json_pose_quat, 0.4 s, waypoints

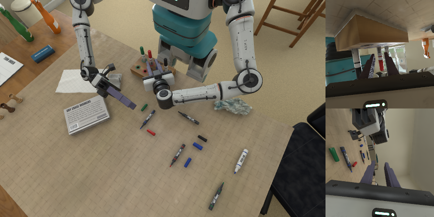R 558 116 1003, 4 100 2, 28 -3 96, 32. L 316 24 952, -58 -77 -27, 80 -60 0, 32. Camera 698 436 1598, -31 -31 -90, -61 79 -7
{"right": {"position": [0.558, 0.116, 1.003], "rotation": [0.089, -0.113, -0.690, -0.710], "gripper": 0.032}, "left": {"position": [0.316, 0.024, 0.952], "rotation": [0.270, 0.715, 0.354, -0.540], "gripper": 0.032}}

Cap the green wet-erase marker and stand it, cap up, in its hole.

{"right": {"position": [0.565, 0.125, 0.990], "rotation": [-0.135, -0.124, -0.769, -0.613]}, "left": {"position": [0.356, 0.090, 0.961], "rotation": [0.278, 0.762, 0.342, -0.474]}}
